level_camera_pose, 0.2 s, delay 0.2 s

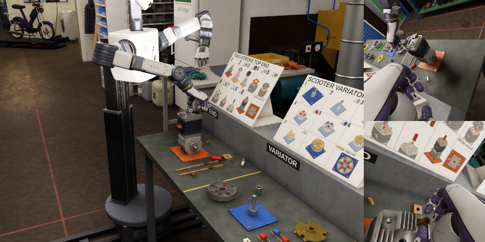R 76 572 1566, -1 100 0, 100 1 6, 11, tips 17 28 106, 18 65 108, 6 44 74, -10 40 65, -22 39 59. L 93 465 1955, 0 100 0, 22 0 97, 15, tips 17 -26 106, 17 -68 107, 7 -43 74, -10 -40 66, -22 -40 59. Base. Camera 787, 0 36 93, 100 1 0
R519643642499600500600501506011t500500500i500500500m500500500r500500500l500500500 L523616739500600500522500597015t500500500i500500500m500500500r500500500l500500500 B500500500

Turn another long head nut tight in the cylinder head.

R520643641500600499581500559011r500500501 L523616739500600501523500597015
